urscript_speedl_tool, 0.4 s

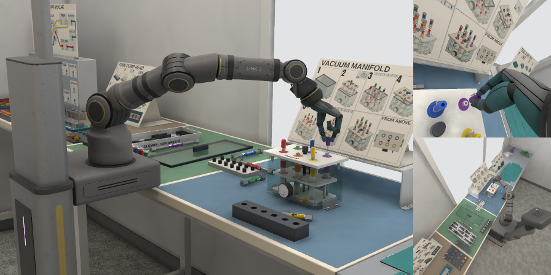R 343 366 1532, 0 100 2, 99 0 -11, 2, tips 14 28 105, 14 48 106, 5 37 54. Base. Camera 553, 0 23 97, 100 0 0

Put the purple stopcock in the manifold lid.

speedl(in_tool([0.000, -0.003, 0.003, 0.00, 0.00, 0.00]), a=5)
rq_move(255)
set_thumb([0.000, 0.000, 0.000])
set_index([0.000, 0.000, 0.000])
set_middle([0.000, 0.000, 0.000])
set_base([0.000, 0.000, 0.000])
